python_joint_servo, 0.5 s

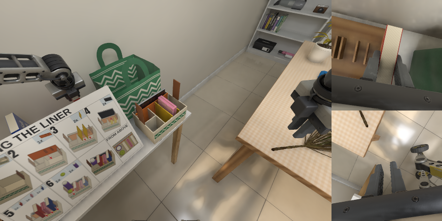R joints 63 81 -58 133 -95 105 142, 308 -341 270, -1 -17 -98, -100 5 0, 15. L joints 97 51 -123 84 -114 60 92, 550 402 157, 32 34 -88, 72 -69 0, 26. Torso joints 456. Base. Head 0 50. Camera 117 0 575, 64 0 -77, 0 -100 0
right.servo_j([1.108, 1.409, -1.016, 2.313, -1.666, 1.830, 2.485])
right.gripper.move(0.015)
left.servo_j([1.686, 0.888, -2.154, 1.468, -1.992, 1.042, 1.611])
left.gripper.move(0.026)
torso.move(0.456)
base.move(0.000, 0.000, 0.000)
head.move(0.000, 0.872)

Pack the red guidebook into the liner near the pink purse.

right.servo_j([1.109, 1.410, -1.014, 2.313, -1.663, 1.831, 2.484])
left.servo_j([1.915, 0.944, -2.114, 1.552, -1.865, 1.240, 1.486])
left.gripper.move(0.000)
